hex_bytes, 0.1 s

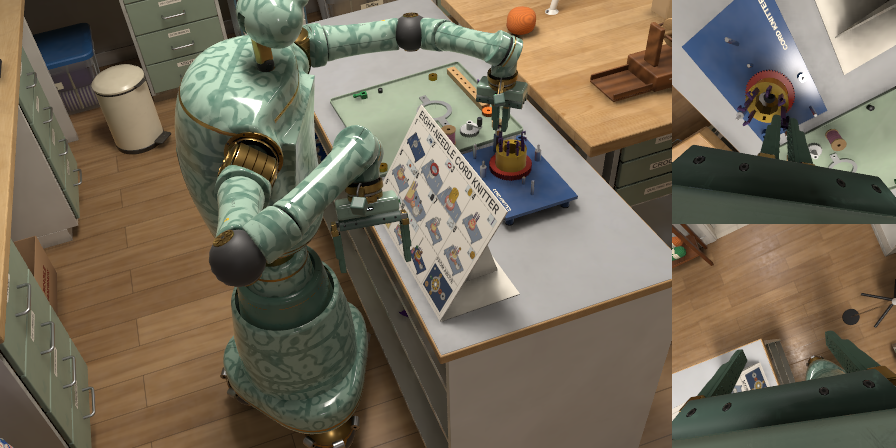R -46 958 930, 5 91 -41, -99 -1 -14, 110. L 276 1074 1467, 0 100 2, -89 -1 45, 11. Base. Camera 1241, -8 68 73, 99 12 0

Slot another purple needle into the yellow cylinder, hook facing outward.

800800800800800800000800800855800800800F1B800800800
